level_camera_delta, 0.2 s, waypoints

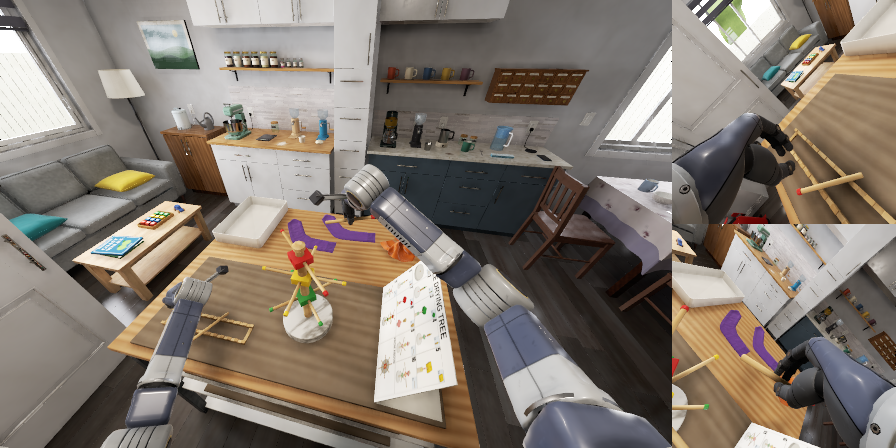R 42 394 542, 4 98 19, -11 -18 98, 6, tips 15 37 124, 24 57 125, 6 57 125, -10 43 56, -22 42 51. L -482 668 433, -15 98 9, 85 18 -50, 13, tips 15 -33 125, 24 -61 125, 6 -61 125, -10 -40 66, -21 -39 60. Base. Head 0 37. Camera 1712, 0 61 79, 100 0 0

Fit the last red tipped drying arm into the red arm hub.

R500500500500500500494t501510497i499496498m500496498r500499500l501499501 L503525499497504495499t500499499i500500500r500500499l500500500 B500500500
